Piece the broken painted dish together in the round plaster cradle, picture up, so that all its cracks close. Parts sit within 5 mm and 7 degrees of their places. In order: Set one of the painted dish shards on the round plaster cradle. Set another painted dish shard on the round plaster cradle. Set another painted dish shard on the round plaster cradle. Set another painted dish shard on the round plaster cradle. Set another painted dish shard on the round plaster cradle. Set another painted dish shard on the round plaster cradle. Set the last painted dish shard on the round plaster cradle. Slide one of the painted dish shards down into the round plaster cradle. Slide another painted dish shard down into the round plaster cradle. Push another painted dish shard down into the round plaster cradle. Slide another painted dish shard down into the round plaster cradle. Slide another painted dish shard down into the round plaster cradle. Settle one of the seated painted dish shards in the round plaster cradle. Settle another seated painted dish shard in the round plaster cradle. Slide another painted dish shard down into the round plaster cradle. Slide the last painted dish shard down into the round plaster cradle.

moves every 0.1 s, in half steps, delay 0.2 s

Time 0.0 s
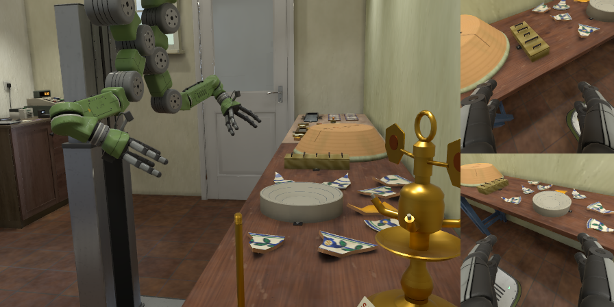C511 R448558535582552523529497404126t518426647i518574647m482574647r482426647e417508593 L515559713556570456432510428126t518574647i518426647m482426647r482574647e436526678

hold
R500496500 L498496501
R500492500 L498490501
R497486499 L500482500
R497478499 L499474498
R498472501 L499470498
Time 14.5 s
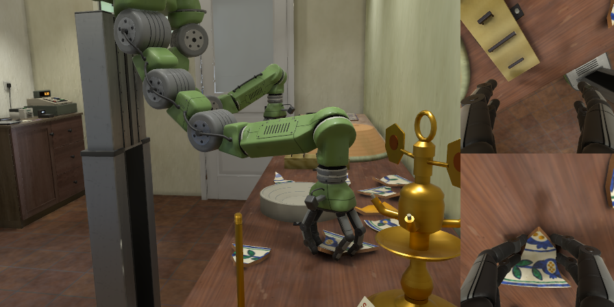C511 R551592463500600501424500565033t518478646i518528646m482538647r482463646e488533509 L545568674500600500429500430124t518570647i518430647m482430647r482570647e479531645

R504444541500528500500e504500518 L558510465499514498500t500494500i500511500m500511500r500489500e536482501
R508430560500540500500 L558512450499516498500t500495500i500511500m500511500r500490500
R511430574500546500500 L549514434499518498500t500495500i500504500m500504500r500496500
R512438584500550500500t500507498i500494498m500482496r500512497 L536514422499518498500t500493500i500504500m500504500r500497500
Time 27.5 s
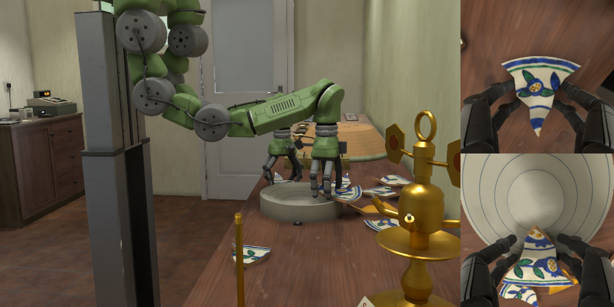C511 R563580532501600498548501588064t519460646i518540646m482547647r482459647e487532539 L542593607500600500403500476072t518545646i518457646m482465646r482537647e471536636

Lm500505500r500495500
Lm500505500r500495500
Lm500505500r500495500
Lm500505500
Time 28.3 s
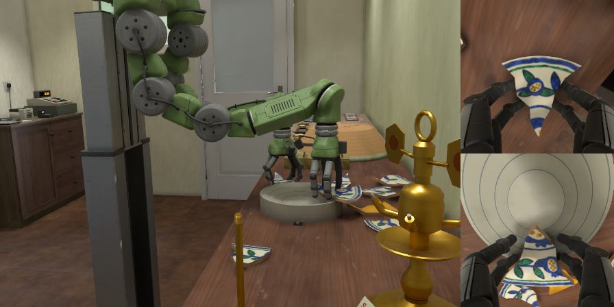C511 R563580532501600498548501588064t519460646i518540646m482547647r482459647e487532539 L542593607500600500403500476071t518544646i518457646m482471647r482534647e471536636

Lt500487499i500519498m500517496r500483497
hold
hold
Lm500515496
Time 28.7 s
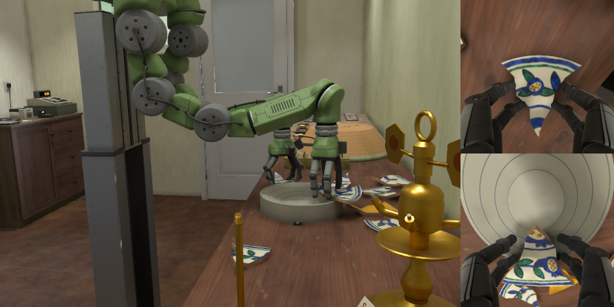C511 R563580532501600498548501588064t519460646i518540646m482547647r482459647e487532539 L542593607500600500403500476067t518542646i518459646m482474646r482532646e471536636

Rm500508499
L498500501
R499496503 L498498501
R498488501m500501500 L498488501500502500500
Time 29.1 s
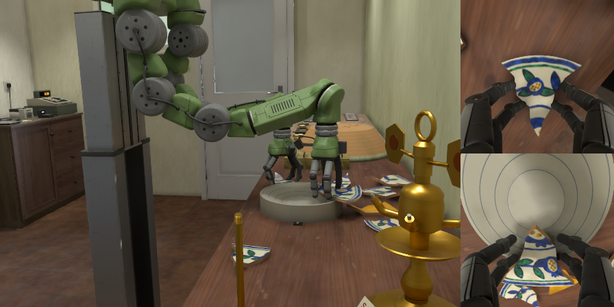C511 R563580532501600498548501588064t519460646i518540646m482552646r482459647e487532539 L542593607500600500403500476067t518542646i518459646m482474646r482532646e471536636

R498480501m500495501 L499472496500506500500
R496470499m500492501 L497452484500510500500
R492458496500502500500m500492500 L495432470500516500500e516482491
R484456482500508500500m500493500 L493424456500522500500
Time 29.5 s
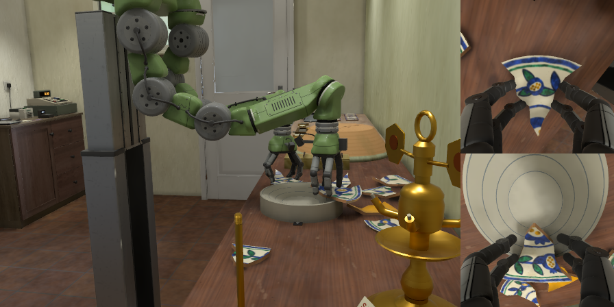C511 R563576532501600498548502588064t519460646i518540646m482550647r482459647e488531539 L542587606500600500402500480067t518542646i518459647m482474646r482532646e471534635

R467464462500518500500m500494500 L493428444500526500500
R448480441500528500500t500494500i500506500m500501500r500495500 L491442432498528501500
R435490426502534499500t500489500i500512500m500509500r500490500 L489456419498528501500
R428498418503538501500t500487500i500514500m500511500r500487500 L488470407500528500500
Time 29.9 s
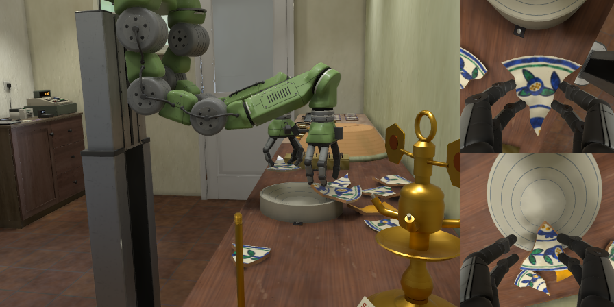C511 R557569525501600498559501581067t519458646i518541646m482543647r482458647e483528536 L541573594500600500400500498067t518542646i518459647m482474646r482532646e476528632

R425498415501540502500 L487484399500528500500
R425500415500540500500 L486494395498528501500
R425500417500540500500e453494485 L487498393498528501500e532500442
R425504417501540502500e462492485 L487498393497528499500
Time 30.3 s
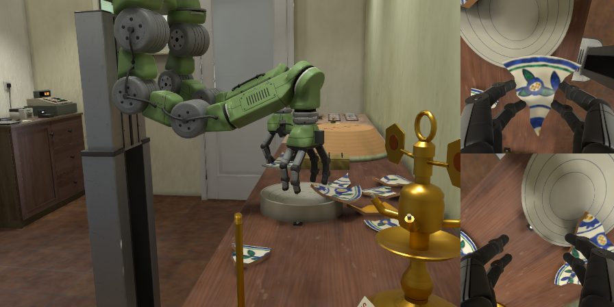C511 R542569506501600499579500561092t519446646i518554646m482554647r482446647e471529532 L539569573500600500402500519067t518542646i518459647m482474646r482532646e482524622

R428510418501538502500e467498487 L487498393497528499500
R429516420500538500500e471508488 L487500393498528501500e515494462
R429524422498540501500e485504492 L487500393498528501500e525482427
R433532427499540503500 L488500397500526500500
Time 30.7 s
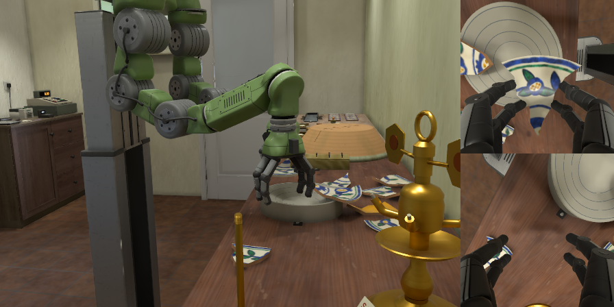C511 R526571488501600500594499535093t519445646i518555646m482554647r482446647e463529529 L536569549500600500408500539067t518542646i518459647m482474646r482532646e489523608

R439536433500536500500 L489500405497524499500
R448536441500530500500 L491504419496522499500
R456530455498526501500 L493506437497518499500
R467522468498520501500 L494506456497514499500
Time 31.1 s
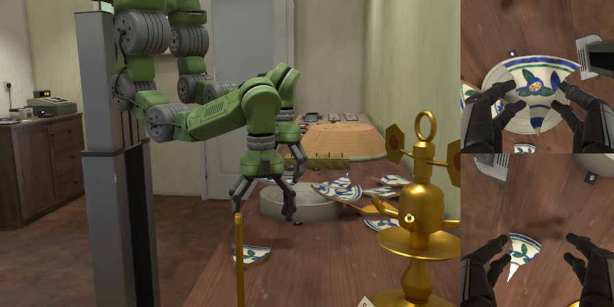C511 R513579472501600501600499509093t519445646i518555646m482554647r482446647e459531526 L534569528499600500417499556067t518542646i518459647m482474646r482532646e493518593

R479514481498512501500 L495506472497508499500
R488508489498506501500 L500504485497504499500
R495502497
hold
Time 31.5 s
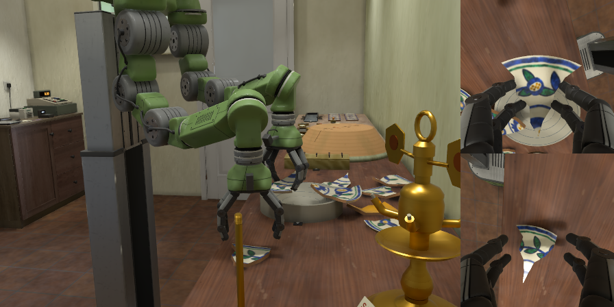C511 R508583467500600500600500498093t519445646i518555646m482554647r482446647e458532525 L533571520500600500421500562067t518542646i518459647m482474646r482532646e494516587

hold
hold
hold
hold
L497498505
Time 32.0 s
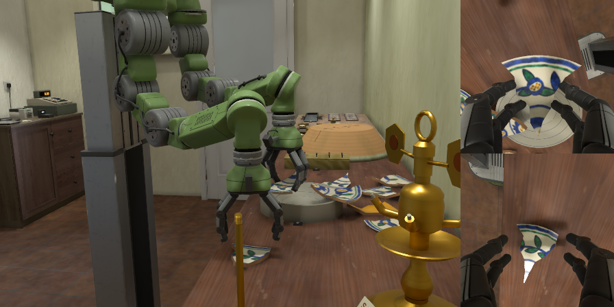C511 R508583467500600500600500498093t519445646i518555646m482554647r482446647e458532525 L533571520500600499421501562067t518542646i518459647m482474646r482532646e494516587

R499498504
hold
L499496503
hold
hold
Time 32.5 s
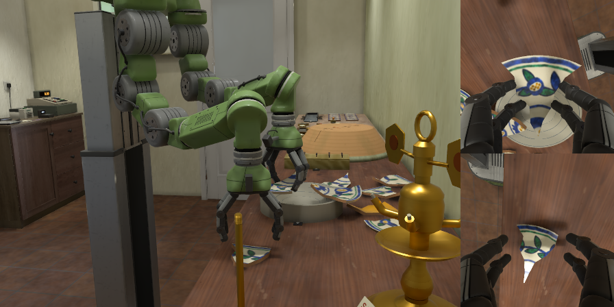C511 R508583467500600500600500498093t519445646i518555646m482554647r482446647e458532525 L533571521500600499421501562067t518542646i518459647m482474646r482532646e494516587

R499502503 L499502503
R499508503 L499508503
R498518501500502500500 L499516503
R500528500 L499522503m500514496r500484496
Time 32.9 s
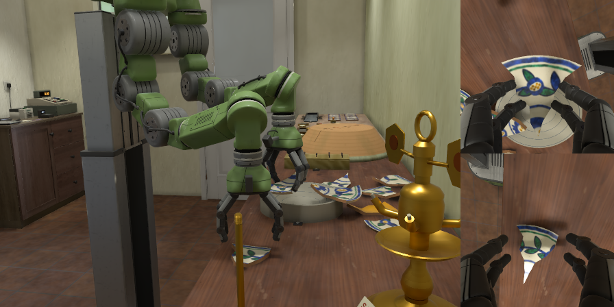C511 R508584467500600500600500498093t519445646i518555646m482554647r482446647e458533525 L533572521500600500421500562067t518542646i518459647m482474646r482532646e494517587

R499532503 L497524503
R499530503 L497524503
R499522503 L499522503498500501500
R499514503 L499516503
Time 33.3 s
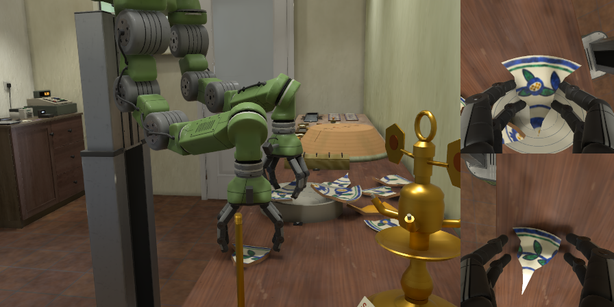C511 R508591467500600500600500497093t519445646i518555646m482554647r482446647e458535525 L533577521500600500421500562067t518542646i518459647m482474646r482532646e494519588

L499510503
L499504503
Rm500501500 L499500503
hold
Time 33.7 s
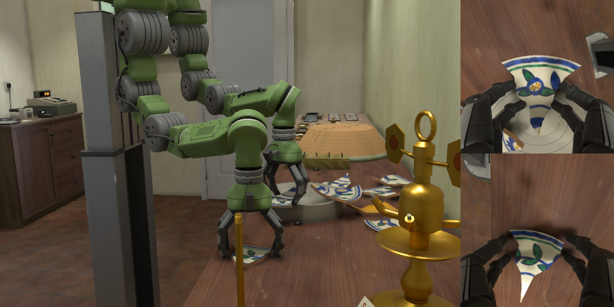C511 R509592467500600500600500497093t519445646i518555646m482554647r482445647e458536525 L533580520500600499421501562067t518542646i518459647m482474646r482532646e494520588

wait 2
Rt500502500i500498500m500499500r500502500 Lt500490499i500515498m500512497r500486497
Rt500505500i500494500m500495500r500505500 Lt500496500i500506500m500505499r500494499
Lt500501500i500499500m500499500r500501500
Ri500494500m500495500r500505500 Lt500501500i500499500m500499500r500501500
Rt500502500i500494500m500494500r500506500 Lt500502500i500499500m500499500r500502500
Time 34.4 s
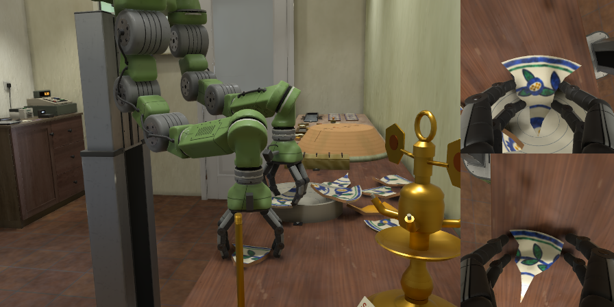C511 R508592467500600500600500497086t519449646i518551646m482553646r482447646e458536525 L533580521500600499421501562068t518542647i518458647m482473646r482532646e494520588

Ri500494500 Lt500502500i500498500m500498500r500502500
Rt500502500i500494500m500494500r500506500 Lt500504500i500496500m500495500r500505500
Rt500503500i500494500m500494500r500506500 Lt500504500i500496500m500489500r500510500
Rt500503500i500495500m500494500r500506500 Lt500501500i500498500m500486500r500509500
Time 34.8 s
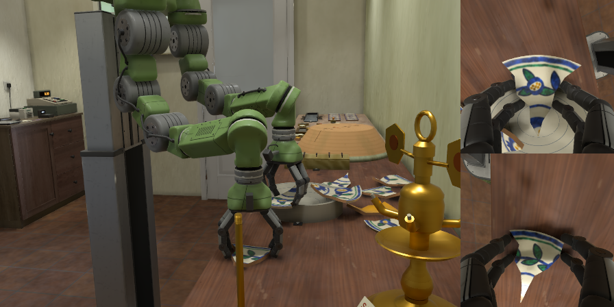C511 R509592467500600500600500497078t519451646i518545646m482548646r482451646e458536525 L533580521500600499421501562073t518545647i518456647m482471646r482535647e494520588

Rt500503500i500495500m500494500r500506500 Lt500498500i500501500m500489500
Rt500504500i500495500m500499500r500501500 Lt500497500r500503500
Rt500504500i500495500 Lm500497500
Rt500501500i500495500
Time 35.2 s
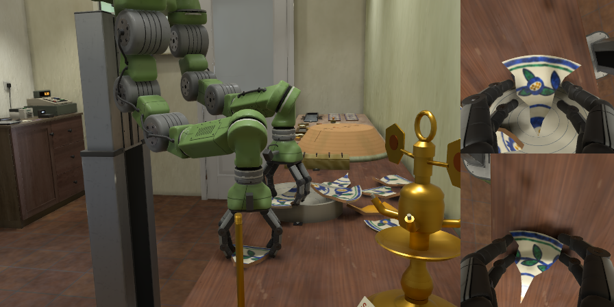C511 R509592467500600500600500497070t519455646i518541646m482544646r482453646e458536525 L533580521500600499421501562076t518546647i518454647m482457647r482544647e494520588

Rt500499500
Ri500495500
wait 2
Ri500495500
Rt500505500i500494499m500493500r500507500
Rt500510500i500487499m500486500r500514500
Rt500513499i500482497m500481498r500521499
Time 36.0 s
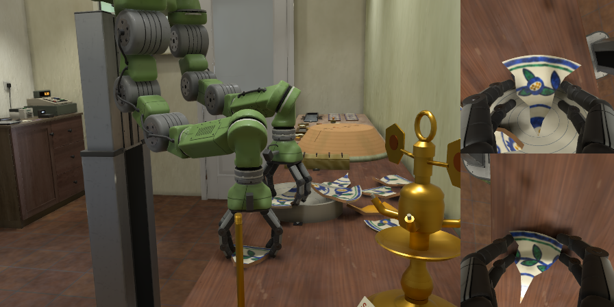C511 R509592467500600500600500497067t519455646i518539646m482544646r482453646e458536525 L533580521500600499421501562075t518545647i518454647m482455647r482545647e494520588

Rm500481498
Rm500481498
Ri500486498r500519498
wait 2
R499498503
R499494503 L499494503
R499478503 L499488503
R499456503 L499482503
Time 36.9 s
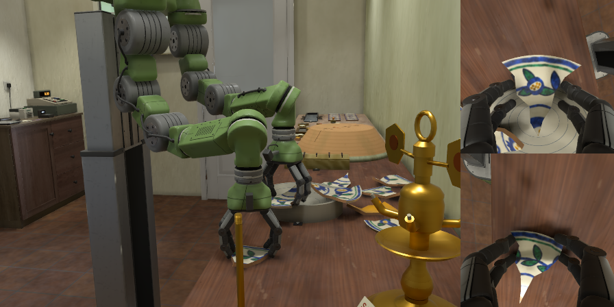C511 R508592467500600500600500497061t518458647i518535646m482543646r482455646e458536525 L533580521500600499421501562075t518545647i518454647m482455647r482545647e494520588

R499434503 L497476503
R499420503 L497472503
R498424501 L499466503
R498436501 L499464503
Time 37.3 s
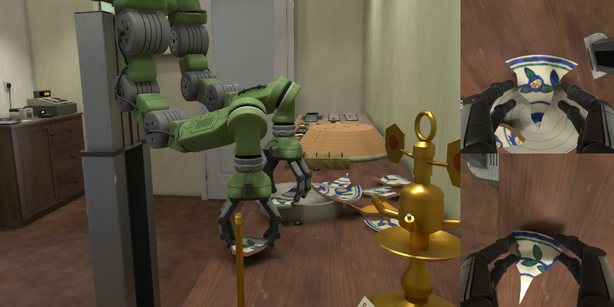C511 R508582467500600500600500497061t518458647i518535646m482543647r482455646e458531525 L533576521500600499421501562075t518545647i518454647m482455647r482545647e494518588

R500454500 L498470501
R501470502 L498480501
R499484503 L499488503
hold
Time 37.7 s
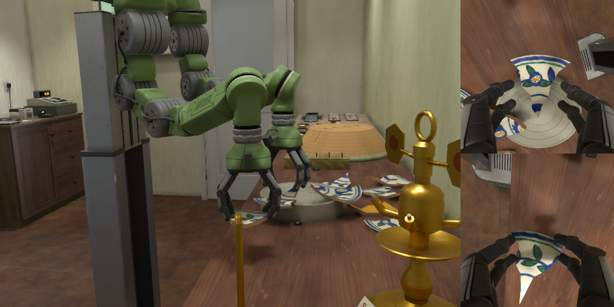C511 R509570467500600500600500497060t518458647i518535646m482543647r482455646e459525524 L533570520500600499421501562075t518545647i518454647m482455647r482545647e494516588

hold
hold
B502500497
B510502488
